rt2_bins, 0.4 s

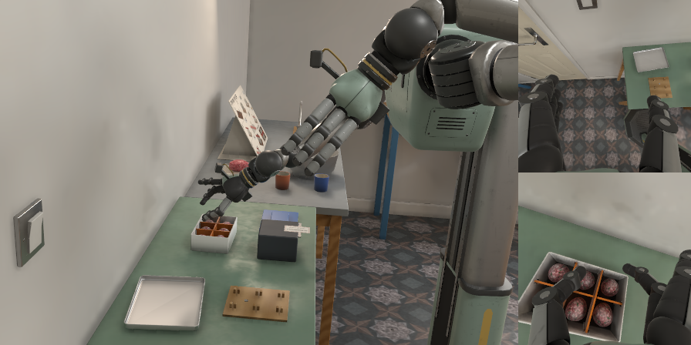R 573 -320 91, 76 -7 -65, 15 -95 27, 55, tips 0 -37 145, 23 102 129, 0 35 146, -23 102 129. L 379 436 496, 60 -5 -80, -22 -97 -11, 126, tips 0 76 145, 23 -74 147, 0 -74 147, -23 -74 147. Base. Camera 492 1367 754, -4 -95 -31, -100 3 5

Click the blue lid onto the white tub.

0 133 158 126 128 128 143 143 128 128 128 128 128 128 128 128 128 128 128 128 128 128 128 128 128 128 0 128 128 128 128 128 128 128 128 128 128 128 128 128 128 128
